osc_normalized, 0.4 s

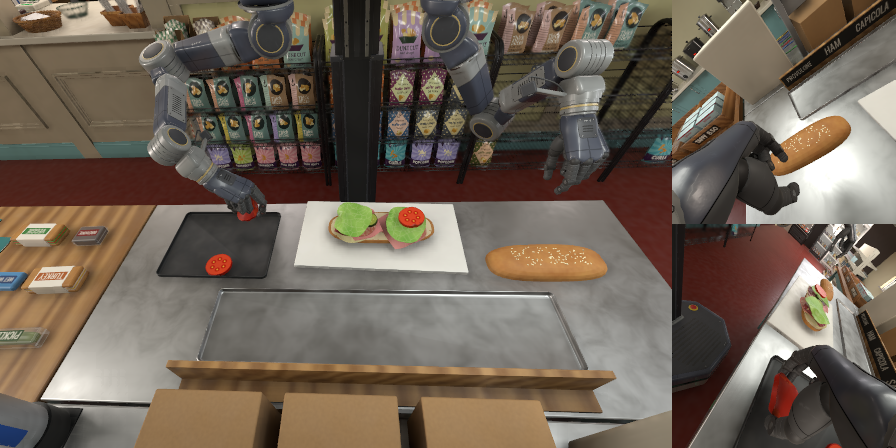R 373 -288 44, 0 1 -100, 6 100 1, 51, tips 15 13 124, 24 79 125, 6 80 126, -10 41 64, -21 39 58. L 402 425 156, 0 0 -100, -100 -9 0, 18, tips 15 -24 124, 15 -69 125, 6 -43 74, -10 -40 66, -21 -39 60. Base. Camera 941 6 617, -67 -7 -74, -5 100 -5

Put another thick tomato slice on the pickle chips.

[0.077, -0.002, 0.091, 0.000, 0.000, 0.000, 0.24, 0.000, 0.000, 0.000, 0.000, 0.000, 0.000, 0.000, 0.000, 0.000, 0.000, 0.000, 0.000, 0.000, 0.000, 0.000, 0.000, 0.000, 0.000, 0.000, 0.000, 0.000, 0.65, 0.000, 0.000, 0.000, 0.000, 0.000, 0.000, 0.000, 0.000, 0.000, 0.000, 0.000, 0.000, 0.000, 0.000, 0.000, 0.000, 0.000, 0.000]
